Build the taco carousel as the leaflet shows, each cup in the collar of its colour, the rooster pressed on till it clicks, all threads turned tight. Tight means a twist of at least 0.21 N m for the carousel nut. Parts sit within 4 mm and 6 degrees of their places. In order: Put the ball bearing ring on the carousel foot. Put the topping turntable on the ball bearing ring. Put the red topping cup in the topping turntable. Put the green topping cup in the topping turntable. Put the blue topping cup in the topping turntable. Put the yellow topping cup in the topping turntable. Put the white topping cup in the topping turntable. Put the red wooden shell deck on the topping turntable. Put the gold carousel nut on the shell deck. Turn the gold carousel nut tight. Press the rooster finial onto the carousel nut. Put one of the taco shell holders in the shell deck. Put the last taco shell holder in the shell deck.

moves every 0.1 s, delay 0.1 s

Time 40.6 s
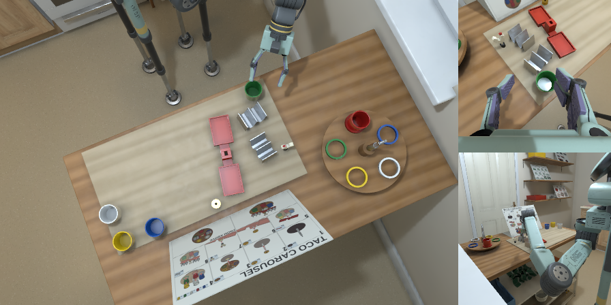C580 R526749353481575437405501530075e537746471

R489514499
R496507499
R498503499
hold
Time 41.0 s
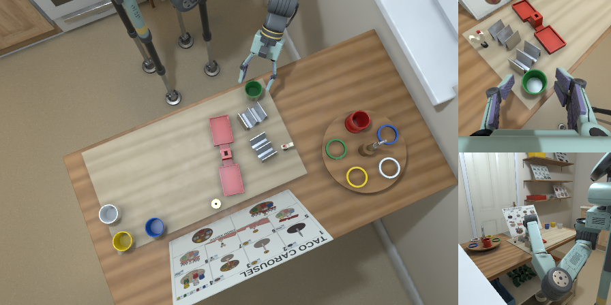C580 R519755353476575438407500537075e536750471

hold
hold
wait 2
R500504499
R500508498
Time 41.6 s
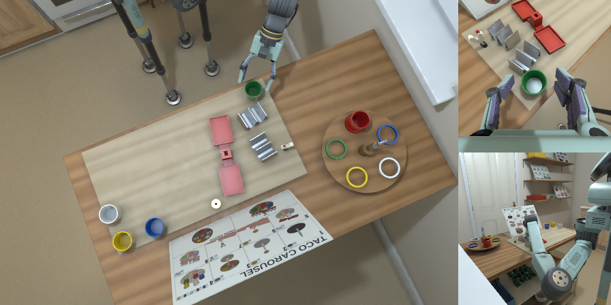C580 R519755353476575439407500537075e536750471

R500516497501500500500
R499521496
R498521496
R498518496500500499500
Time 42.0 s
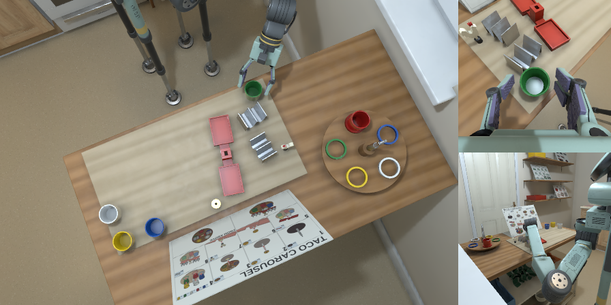C580 R519763351476576439407499537075e535754470

R499514497
R500509498500500500472
R500504500
R500502500
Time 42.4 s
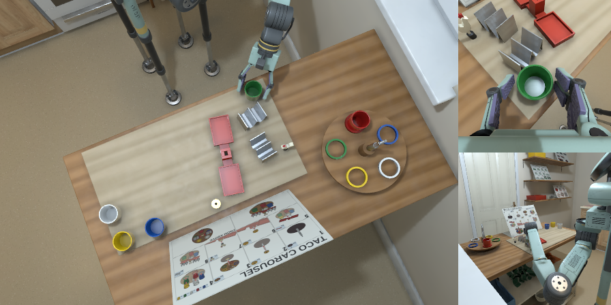C580 R519767350476576439407500537072e535757470

hold
hold
hold
hold
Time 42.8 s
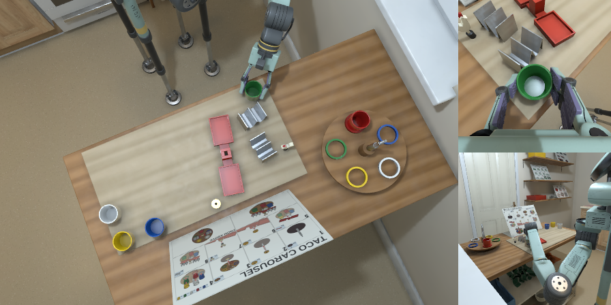C580 R519768350476576439407500537055e535757470

hold
R500495500
R501488500
R505476500500499500500
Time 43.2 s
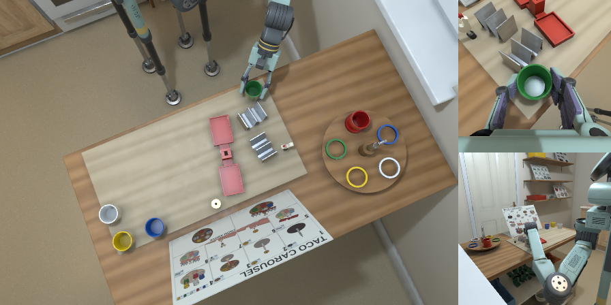C580 R519765350476576439407500537055e535755470

R511466499500497500500
R521460494500493500500
R529460488500489500500
R536466482500486500500
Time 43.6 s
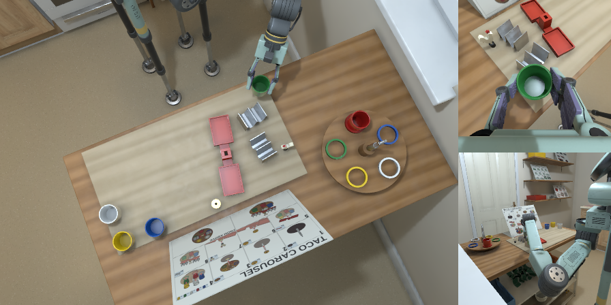C580 R525752348480576438405500530055e538747468

R540473478499485500500
R543478474499485500500
R545483472500485499500
R545488470500484499500
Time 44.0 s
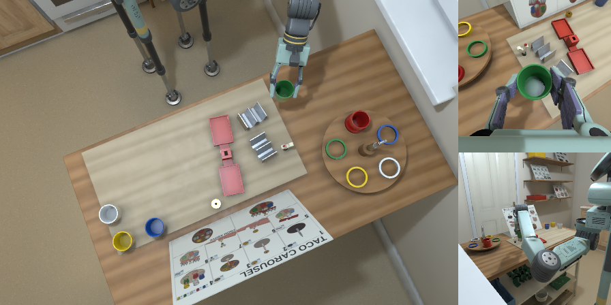C580 R542741339493576435401499510055e543735461

R545492470499484499500
R545496468499484499500
R544500467500485499500
R543504466500484499500
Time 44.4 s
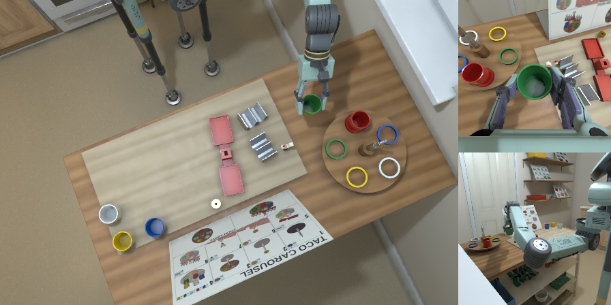C580 R560738326507576436401499488055e547726450

R542508465499484499500
R539514465499485499500
R536518465500486499500
R527523467500488499500e505506465
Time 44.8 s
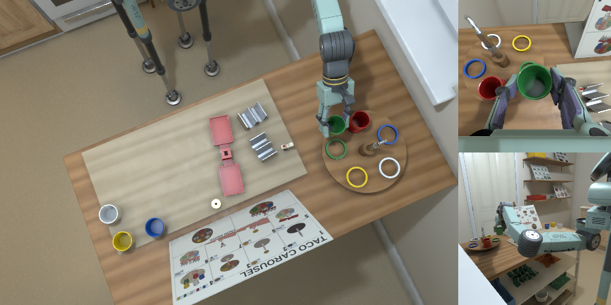C580 R579743309522576439406499465055e550721432

R518524473499492499500e504510472
R509522481499496499500
R503516489
hold
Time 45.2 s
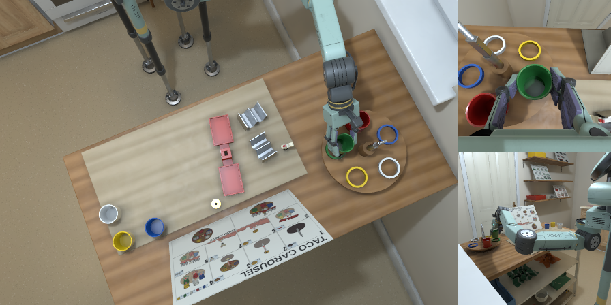C580 R584750301527576441409500458055e551724424

R499503499500500500500
hold
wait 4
R500504500
R500508500
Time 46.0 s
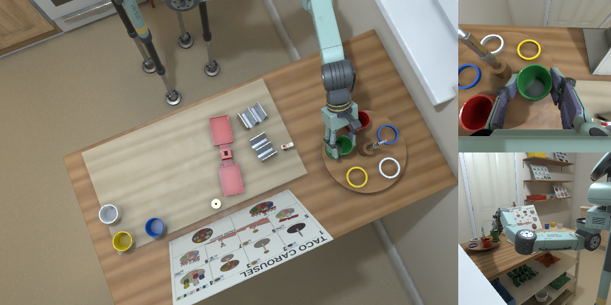C580 R584752300527576441409500458055e552725423

R500511500
R499511500
R499510500
R500509501
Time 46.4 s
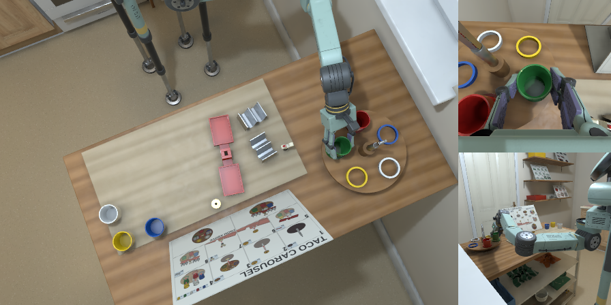C580 R584756300527576441409500458055e552728424

hold
R500502500
hold
hold
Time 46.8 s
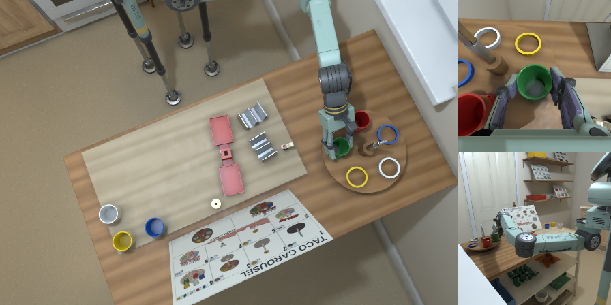C580 R584758300528576441409500458055e552728424

hold
R500501500501500500514
hold
hold
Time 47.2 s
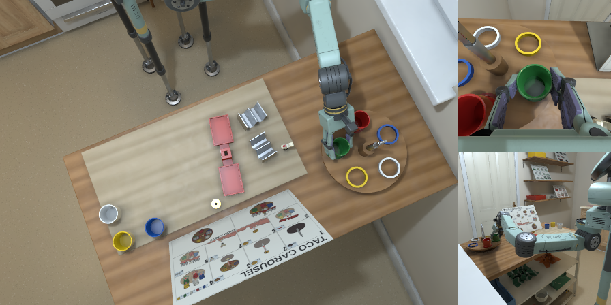C580 R584758300528576441409500458056e552728424

hold
hold
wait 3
R499495502
R498489504
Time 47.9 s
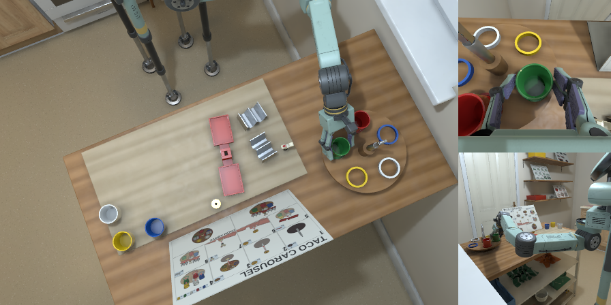C580 R584758300528576441409500458069e552728424

R497479507
R495471510
R490464515
R484461519
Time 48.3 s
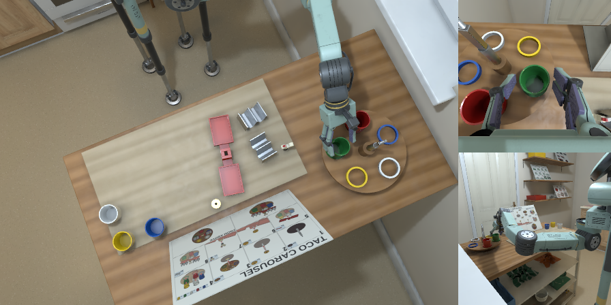C580 R582749304528576441409500458069e551722427

R479459522
R476459523
R475461524
R474464525
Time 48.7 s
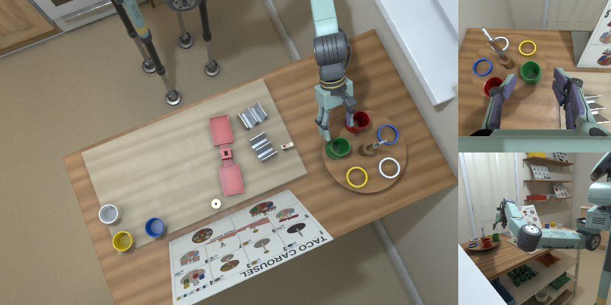C580 R574734312528576441409501458069e549716433

R474476522
R476489518
R485502509
R495508501
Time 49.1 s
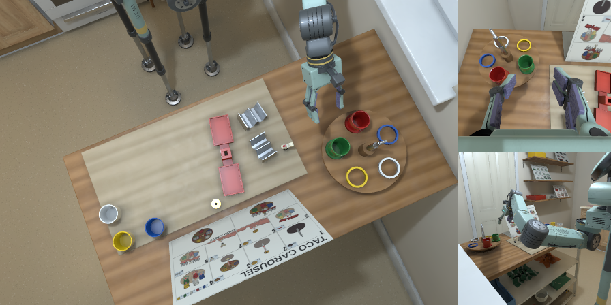C580 R564723321528576441409501458069e546710441

R499508498500500501500
hold
hold
hold
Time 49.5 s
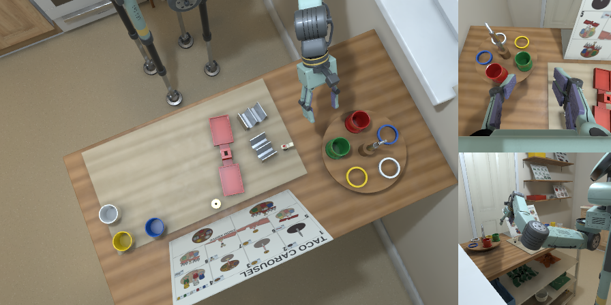C580 R562726321528576441409500458069e546711442

B501500500
B508499500
B520499500
B535499500
B548499500
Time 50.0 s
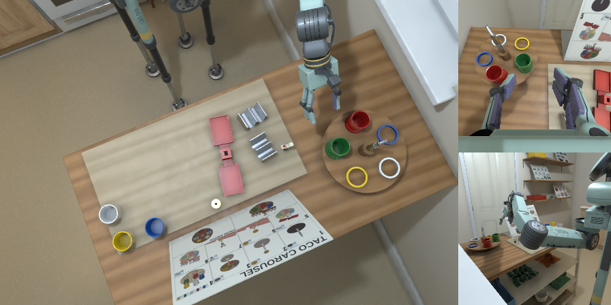C580 R565725317528576441409500458069e551711436

B557499500
B562499500
B562498500
B559498500
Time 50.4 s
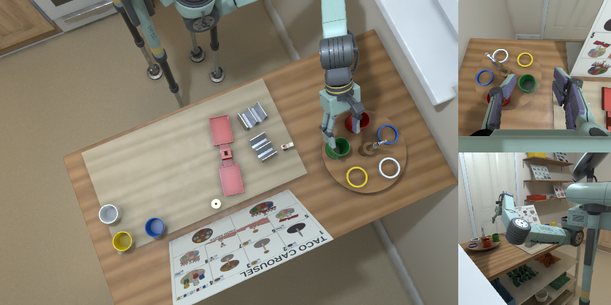C580 R580726298527576441409500458069e566711416

B551499500
B540499500
B527499500
B512500500
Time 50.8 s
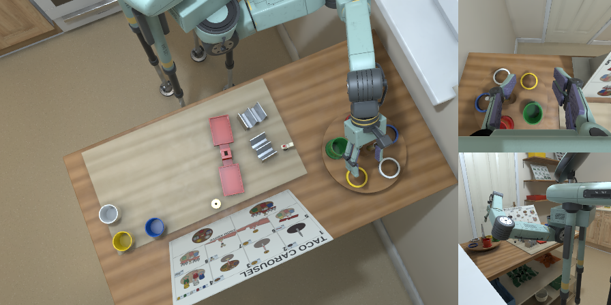C580 R591726283527576441409500458069e575711404

hold
hold
hold
hold
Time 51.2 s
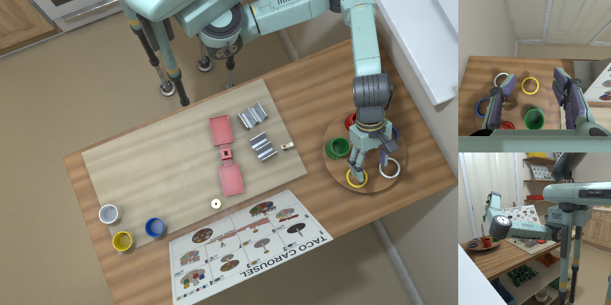C580 R593725281528576441409500458069e577711402

hold
hold
R494499499
R486499496
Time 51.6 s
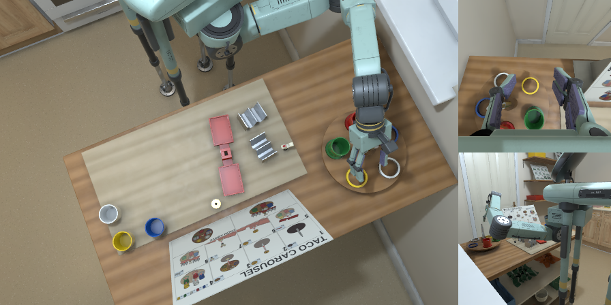C580 R593726281528576441409500458069e577711402

R473500493500501500500
R461502491500503500500
R451503489500505500500
R446504487500507500506
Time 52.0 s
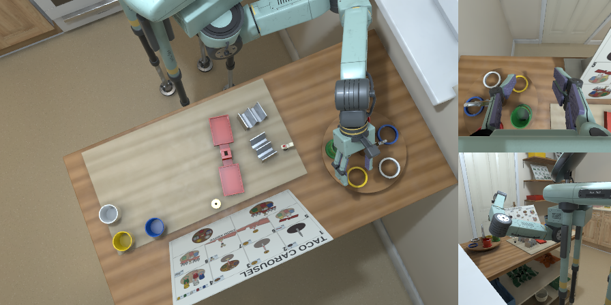C580 R577726277525576440408500461069e577708398

R444504487500508500500
R444505487500509501500
R444505487500510501500
R444505487500510500500
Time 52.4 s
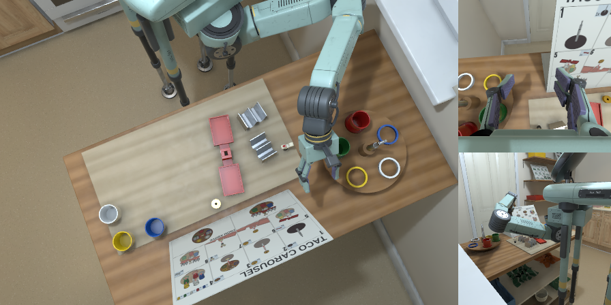C580 R553728272518576437404500473075e577704390

R444505487500510500500
R443506487500510500500
R443507486500510501500e501503462
R443507486500510501500e502511455
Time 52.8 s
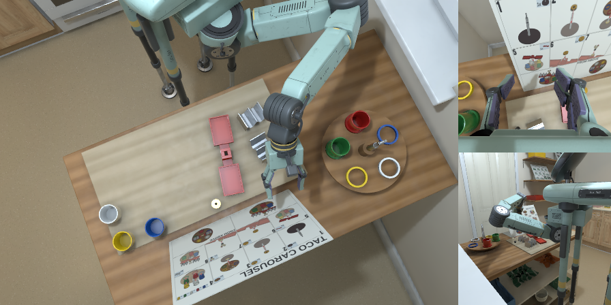C580 R533730267511576436401501485075e576701382

R444508487500510500500e498506456
R443508487499510500500
R445508487500509500500
R444508486500510500500e489507451
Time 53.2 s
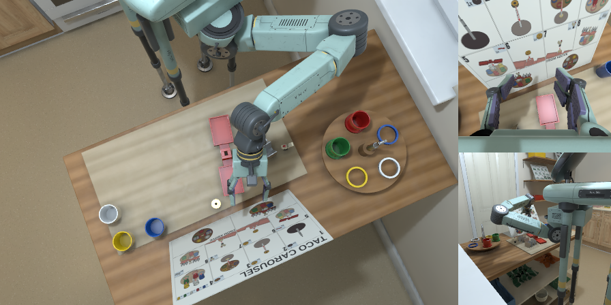C580 R506734260500576435400501500075e573701359

R444509486500510501500e487512449
R445511486500510501500e483506454
R446510487499509500500e479498459
R446511487499509500500
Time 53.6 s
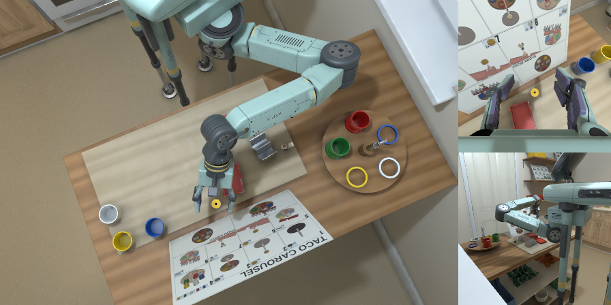C580 R483738254491576435401500514075e566703339

R446513486500510500500
R446515485500510501500
R448516485499509501500
R449518485499508500500
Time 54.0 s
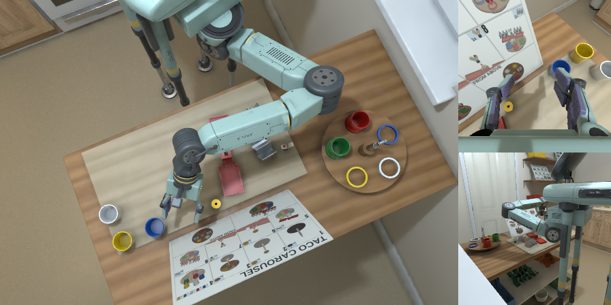C580 R463743249483576437403500526075e557703326

R455521485499506500500
R463522486500504501500
R476519489500502501500
R488514493
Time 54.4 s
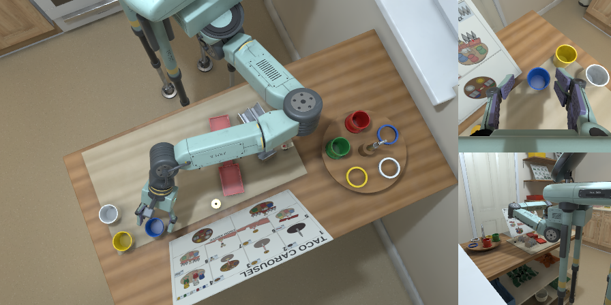C580 R444753243478576439406500533075e542707311

hold
R499502499
hold
hold
hold
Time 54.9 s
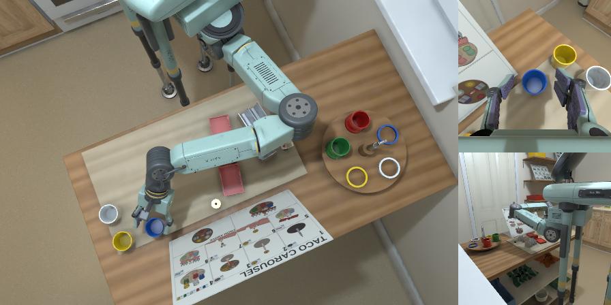C580 R443755242478576438406500533075e541708310

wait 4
R501501501
R501502501
hold
hold
hold
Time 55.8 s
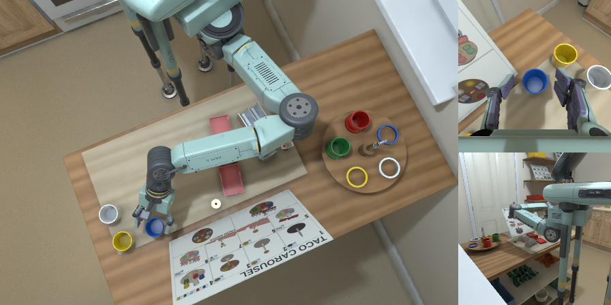C580 R443755242478576438406500533075e542708310

R500503499
R499508498
R499516497
R498521496500501500500
R499522496
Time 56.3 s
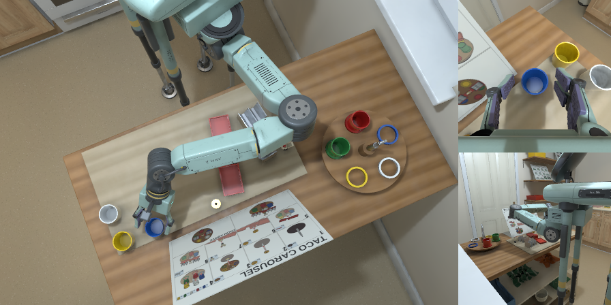C580 R443758242478576438406500533075e542710309

R499519496
R499514497
R499509498500500500472
hold
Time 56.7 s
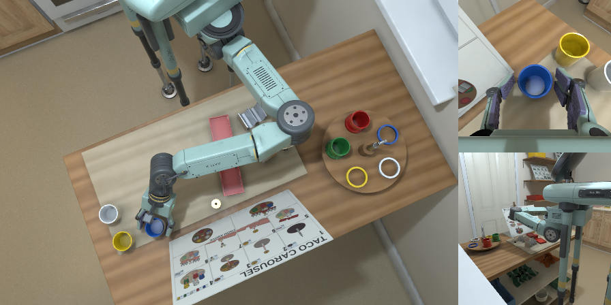C580 R442767240478576439406500534075e541715307

R500502500
hold
hold
hold
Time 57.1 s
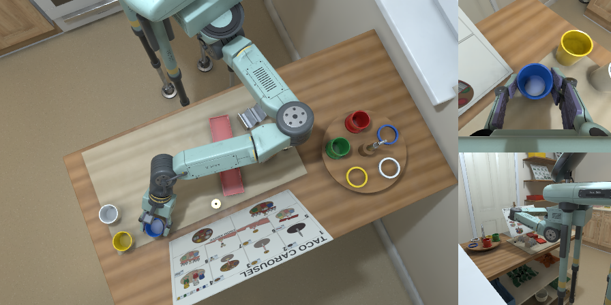C580 R442768240478576439406500534055e541715307

hold
hold
R500494500
R500486500
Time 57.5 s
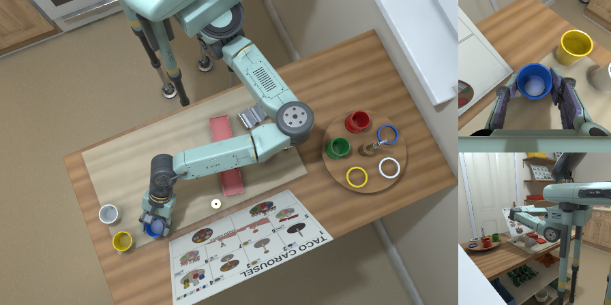C580 R442768240478576439406500534055e541715307

R504473497
R508463494500499500500
R514453493500497500500
R519450494499496500500
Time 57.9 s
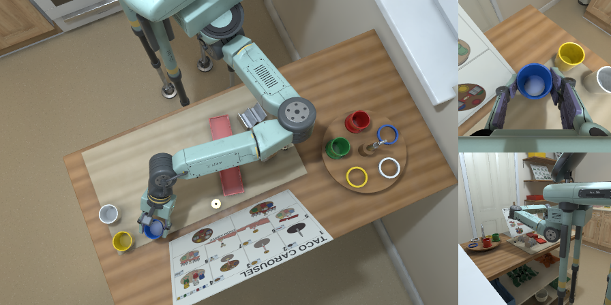C580 R444758239478576439406500534055e542710309

R525448495499495500500e507485512
R529452497500493500500e509494510
R533455498500491500500e509494510
R535457500500490500500e509498508
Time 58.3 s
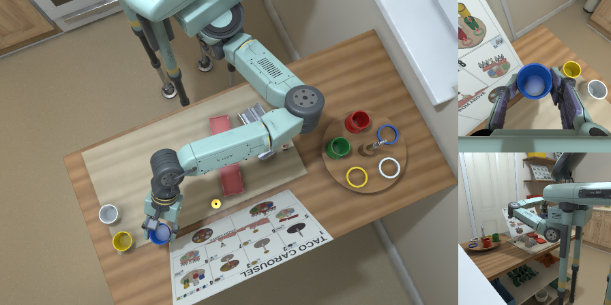C580 R455734237483575437403500525055e546704315

R539458502500489500500e510497510
R542462504500489499500
R545465505500489499500
R546467507500489500500e513499513
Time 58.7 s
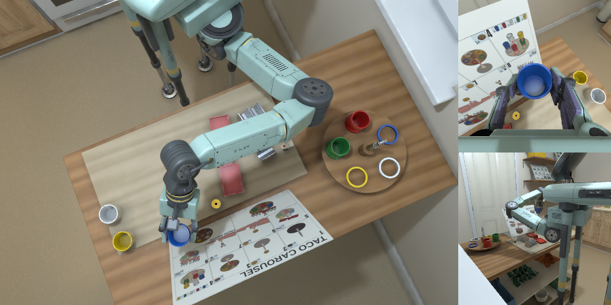C580 R470719237492575435401500512055e550702319

R549469508500489500500e514504512
R550472509500489500500e514498517
R551475510500489499500e514491523
R551476512500489499500e515492524
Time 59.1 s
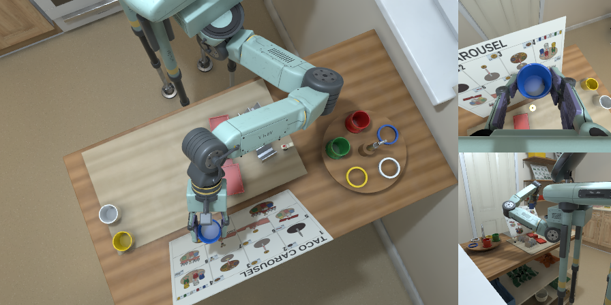C580 R489706241501575434400499497055e556701326

R553479513500489500500
R552481513500489500500
R553484514500489500500
R552486515500489499500
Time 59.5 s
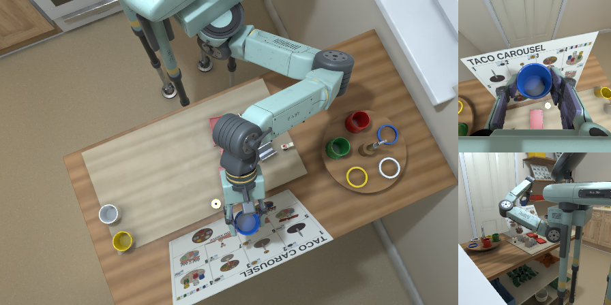C580 R511697246512575435402499482055e562698337

R553488516501489499500
R553489517501490500500
R555492518500489500500
R553494518500489500500
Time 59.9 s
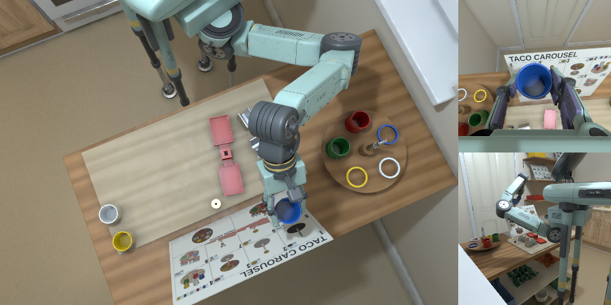C580 R537691254522576439406500465055e569697351

R553496519500489500500
R552498520500490500500
R553501521500490499500
R553502522500489499500
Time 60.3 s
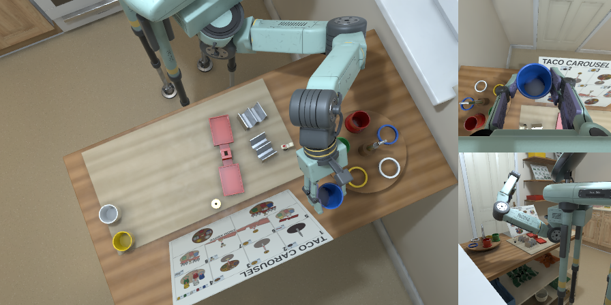C580 R559690262531576443413499452055e573699362

R552505523500489500500
R551508523500490500500
R550511524500490500500
R550513525501489500500e507514522
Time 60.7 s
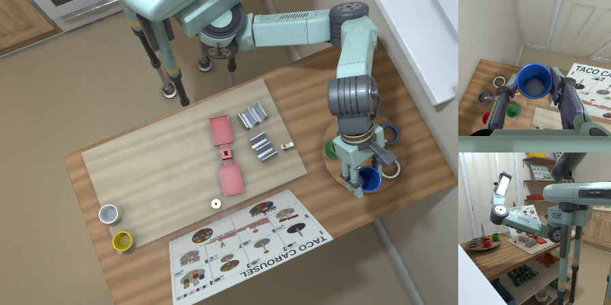C580 R578692271539576447420499440055e576702371

R549516526500489500500
R546519526500489499500
R544522527500489499500
R542526528500489500500
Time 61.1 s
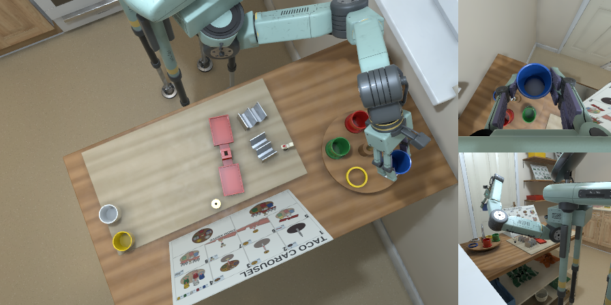C580 R599699281546576454430500429055e579708380

R538530528500490500500
R535534530501490500500
R530537529500490500500
R526541529500490500500e502529524
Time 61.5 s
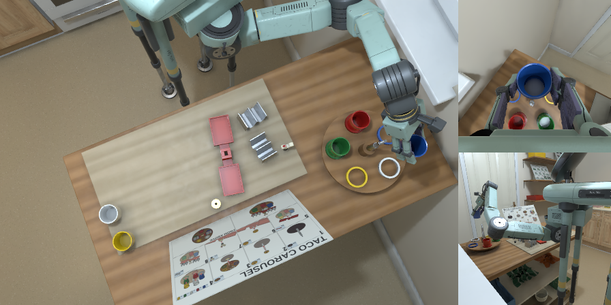C580 R617713295554576463443500418055e580718394

R520544527500492500500
R516547527501494500500
R510547526501496500500
R505546523500497501500
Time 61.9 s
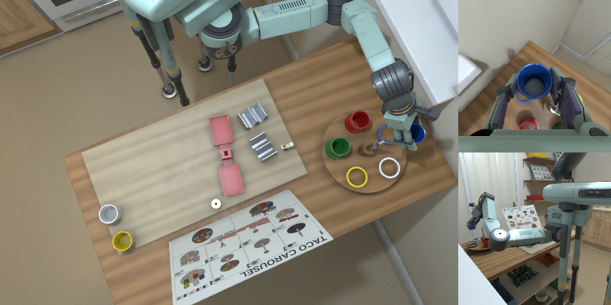C580 R625732306558575469452500412055e579731405

R501543516
R500536509
R499526504
R499517501
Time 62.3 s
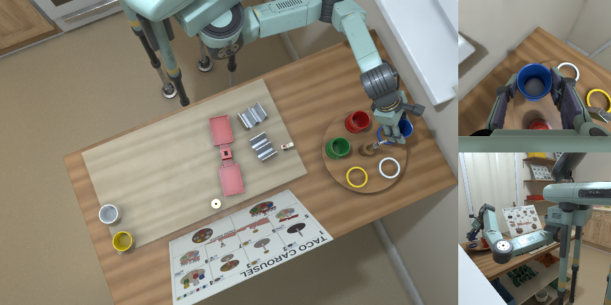C580 R626749312558576470454500411055e577742412

R499509500
R500503500
hold
hold
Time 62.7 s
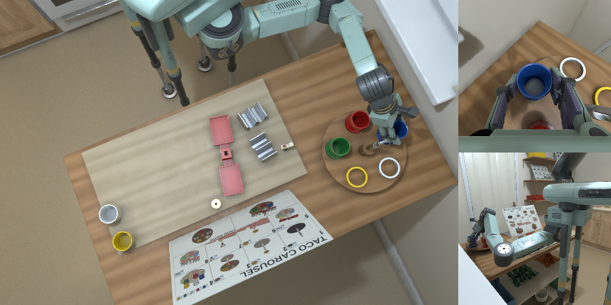C580 R626752312558576470454500411055e577743412

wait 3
R500504500
R500508500
R500511500
R500510500
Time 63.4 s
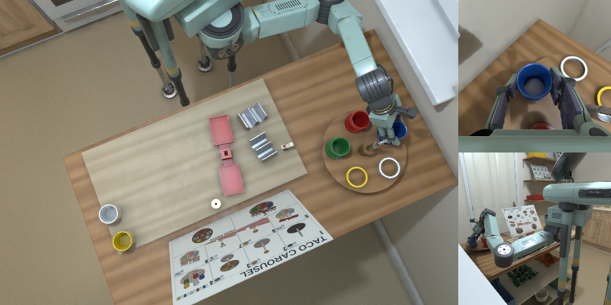C580 R626755312558576470454500411055e577745412

R499509500
R499508500
R500505500
hold
